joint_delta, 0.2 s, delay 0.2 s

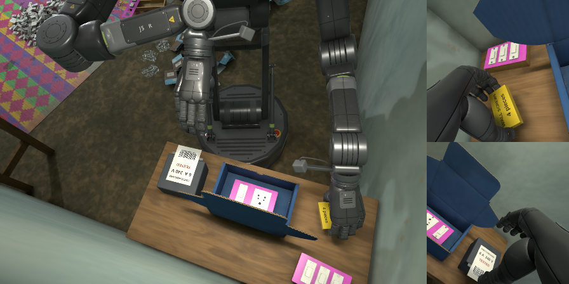R joints 82 25 -86 126 36 -109 100, 422 -52 272, 20 -4 -98, 96 -16 21, 85, tips 16 -3 125, 21 97 126, 4 97 125, -12 97 121, -27 94 107. L joints 36 13 -13 70 10 -67 13, 620 257 71, 0 0 -100, -100 -9 0, 65, tips 15 -5 124, 21 -84 125, 4 -85 125, -12 -79 122, -28 -81 109. Torso joints 379. Base. Camera 763 60 865, -41 -13 -90, -4 99 -13

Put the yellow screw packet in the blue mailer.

R500500500499500500500501t500499500i500499500m500500500r500500500l499503499 L498487452624567400437485t500487500i500508499m500504500r500500500l500500500 B500500500
